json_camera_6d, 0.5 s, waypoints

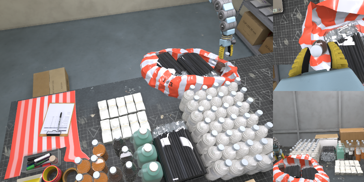R 643 -248 1330, 17 84 51, -92 32 -22, 56. Base. Camera 1174, 0 -58 -82
{"arm": {"position": [0.643, -0.248, 1.330], "rotation": [0.347, 0.430, -0.833, -0.922, 0.320, -0.219], "gripper": 0.056}, "base": [0.000, 0.000, 0.000]}

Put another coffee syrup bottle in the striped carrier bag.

{"arm": {"position": [0.641, -0.275, 1.301], "rotation": [0.348, 0.431, -0.833, -0.922, 0.319, -0.220], "gripper": 0.055}, "base": [0.000, 0.000, 0.000]}
